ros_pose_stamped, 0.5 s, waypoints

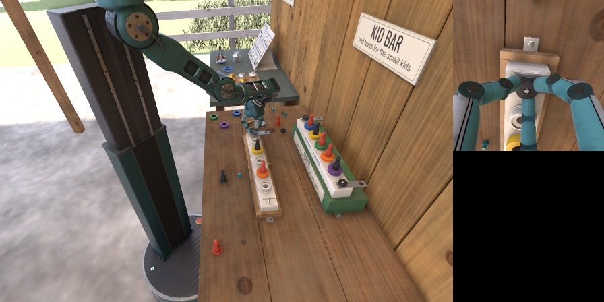R 158 453 72, 1 -1 -100, 95 31 0, 19, tips 0 -19 152, 14 8 150, -15 9 151. Base. Camera 682 -364 747, -51 58 -64, 78 62 -5
pose: {position: {x: 0.1576, y: 0.4527, z: 0.0716}, orientation: {x: 0.587, y: 0.810, z: -0.001, w: 0.004}}
gripper: {position: 0.0187}
thumb: {thumb_x: 0.0000, thumb_y: -0.0194, thumb_z: 0.1515}
index: {index_x: 0.0138, index_y: 0.0080, index_z: 0.1504}
middle: {middle_x: -0.0152, middle_y: 0.0088, middle_z: 0.1505}
base: {forward: 0.0000, left: 0.0000, turn_left: 0.000}

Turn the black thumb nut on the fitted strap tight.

pose: {position: {x: 0.1571, y: 0.4508, z: 0.0724}, orientation: {x: 0.931, y: 0.366, z: 0.001, w: 0.000}}
gripper: {position: 0.0357}
thumb: {thumb_x: 0.0000, thumb_y: 0.0196, thumb_z: 0.1229}
index: {index_x: -0.0252, index_y: -0.0160, index_z: 0.1115}
middle: {middle_x: 0.0251, middle_y: -0.0148, middle_z: 0.1099}
base: {forward: -0.0001, left: 0.0000, turn_left: 0.000}
